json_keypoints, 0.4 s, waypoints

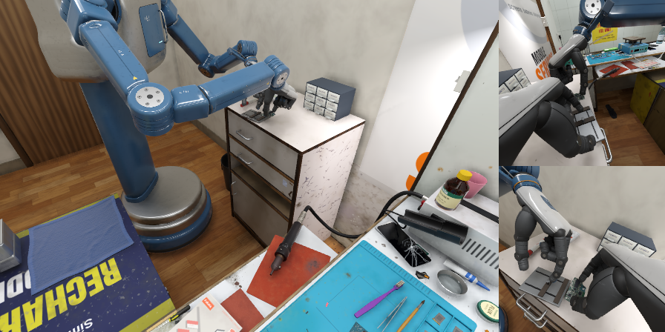R 698 -84 230, -27 19 -94, 56 83 1, 23, tips 21 35 176, 21 96 178, 9 63 93, -14 59 83, -31 58 75. L 600 -18 229, -18 -42 -89, -82 56 -9, 41, tips 22 -23 176, 21 -110 178, 9 -62 106, -14 -57 94, -30 -56 85. Camera 743 -1145 729, -11 78 -61, 99 13 0
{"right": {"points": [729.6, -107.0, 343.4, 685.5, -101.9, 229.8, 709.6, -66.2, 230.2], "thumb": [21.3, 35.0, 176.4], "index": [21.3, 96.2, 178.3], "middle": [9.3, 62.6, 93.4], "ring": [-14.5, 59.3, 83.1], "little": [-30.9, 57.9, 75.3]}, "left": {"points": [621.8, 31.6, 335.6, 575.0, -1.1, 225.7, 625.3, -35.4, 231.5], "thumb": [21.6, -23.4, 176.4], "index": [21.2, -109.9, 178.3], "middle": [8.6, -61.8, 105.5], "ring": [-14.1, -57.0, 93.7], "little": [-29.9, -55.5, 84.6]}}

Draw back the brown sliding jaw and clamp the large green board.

{"right": {"points": [729.5, -106.9, 343.5, 689.3, -95.9, 230.0, 705.5, -72.1, 230.3], "thumb": [21.4, 39.0, 176.3], "index": [21.3, 92.2, 177.3], "middle": [9.3, 63.2, 93.5], "ring": [-14.5, 59.8, 83.2], "little": [-30.0, 58.4, 75.6]}, "left": {"points": [623.0, 31.3, 332.3, 576.0, -1.4, 222.5, 626.6, -35.8, 228.2], "thumb": [21.7, -22.7, 176.7], "index": [21.1, -109.9, 178.2], "middle": [8.6, -61.9, 105.6], "ring": [-14.2, -56.8, 94.4], "little": [-29.5, -55.6, 84.6]}}
